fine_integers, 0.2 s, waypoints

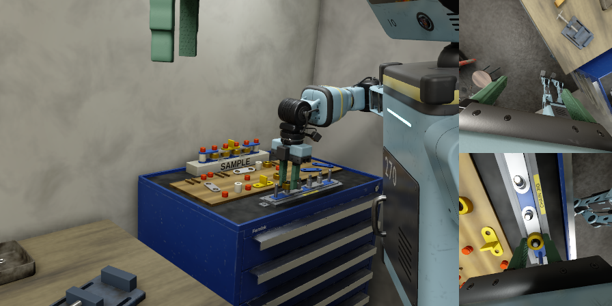R 275 -398 1007, 0 0 -100, -74 67 0, 31. L 440 362 1399, 0 0 -100, 0 -100 0, 110. Base. Camera 331 850 1418, 9 -96 -26, -99 -11 6
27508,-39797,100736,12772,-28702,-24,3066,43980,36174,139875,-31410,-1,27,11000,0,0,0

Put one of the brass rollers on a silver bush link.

27511,-39798,100303,12777,-28711,-22,104,43975,36180,139875,-31411,-1,26,11000,4,-3,1
